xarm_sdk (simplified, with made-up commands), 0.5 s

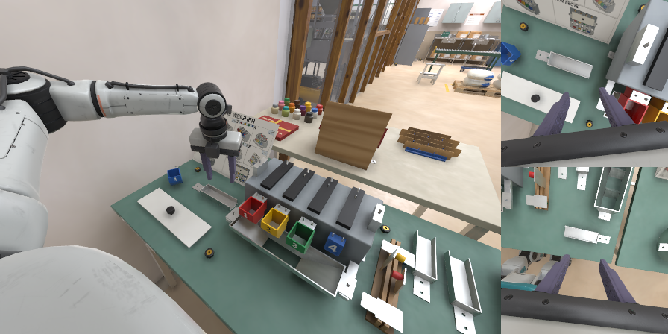R 320 -335 1092, 0 0 -100, 0 -100 0, 63. L 466 406 979, 12 11 -99, 47 -88 -4, 62. Base. Head 36 37. Camera 140 51 1372, 65 47 -60, 59 -81 0
right.set_servo_cartesian([319.8, -335.0, 1091.9, -180.0, -0.2, 0.1])
right.set_gripper_position(415)
left.set_servo_cartesian([466.2, 406.1, 979.1, -177.8, -9.1, 27.8])
left.set_gripper_position(415)
base.move(0.0, 0.0, 0.0)
head.move(36.2, 36.9)

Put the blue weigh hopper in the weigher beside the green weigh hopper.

right.set_servo_cartesian([319.9, -334.9, 1091.6, -180.1, -0.2, 0.1])
left.set_servo_cartesian([470.3, 546.4, 977.7, -178.0, -14.5, 41.7])
head.move(36.1, 36.9)
